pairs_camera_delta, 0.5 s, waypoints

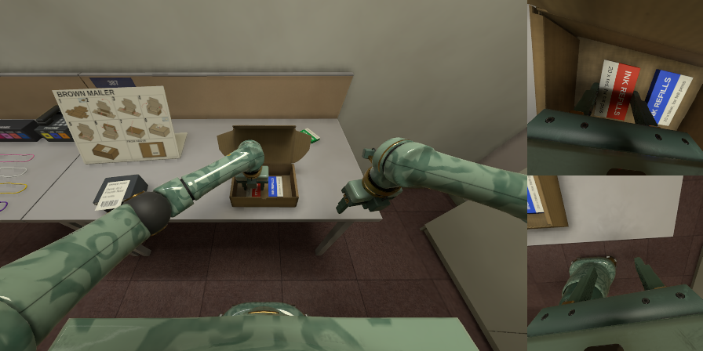R 253 88 496, 0 54 84, 99 -14 9, 67. L -39 46 696, 0 51 86, 100 1 0, 55. Base. Head 0 52. Camera 1344, 0 -62 -78

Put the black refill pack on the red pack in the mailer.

R: position x=+0 y=+0 z=+0 rotation rx=+0.1 ry=+0.1 rz=+0.0 | L: position x=-1 y=+0 z=-1 rotation rx=+0.0 ry=-0.1 rz=-0.1 grip=+12 | base forward=+0 left=+0 turn_left=+0.0
